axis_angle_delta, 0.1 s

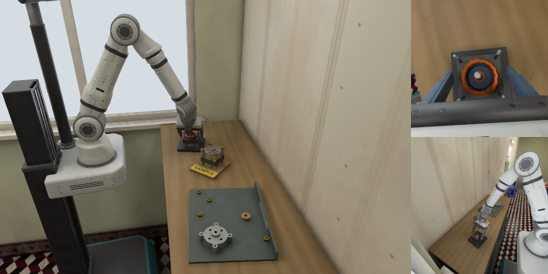R 489 71 63, 18 49 -86, 94 -34 0, 90. Camera 237 -1171 735, 22 85 -48, 97 -25 -1

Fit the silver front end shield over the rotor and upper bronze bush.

position: -0.2 -1.5 4.7; rotation: 0.01 -0.09 -1.00 5.5
